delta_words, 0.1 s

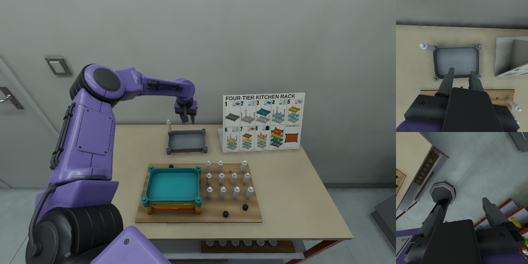R 556 259 -104, 0 100 0, 79 0 -61, 94. L -47 550 665, 5 96 28, 99 -1 -16, 38. Base. Head 38 44. Camera 733, 0 69 72, 100 0 0

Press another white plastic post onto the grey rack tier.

R right 0 L right 56 down 13 near 40 tipnear 4 tipleft 1 B500500500 E499500
